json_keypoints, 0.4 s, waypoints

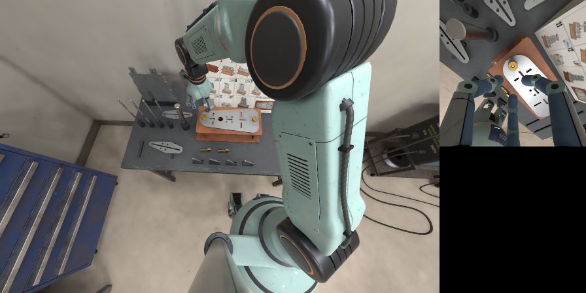R 429 310 966, 0 0 -100, 34 -94 0, 37, tips 0 -27 147, 23 13 146, -22 13 146. Base. Camera 29 213 1501, 37 2 -93, 5 -100 0
{"arm": {"points": [429.8, 310.4, 1085.9, 419.6, 336.8, 965.9, 439.2, 283.2, 966.0], "thumb": [0.0, -27.1, 146.7], "index": [22.7, 13.0, 146.3], "middle": [-22.5, 13.5, 146.3]}, "base": [0.0, 0.0, 0.000]}

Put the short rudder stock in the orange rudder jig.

{"arm": {"points": [427.3, 420.6, 1106.5, 409.1, 444.0, 986.6, 444.4, 397.6, 986.4], "thumb": [0.0, -27.7, 146.9], "index": [23.6, 13.3, 146.5], "middle": [-23.3, 14.2, 146.6]}, "base": [0.1, -0.1, 0.000]}
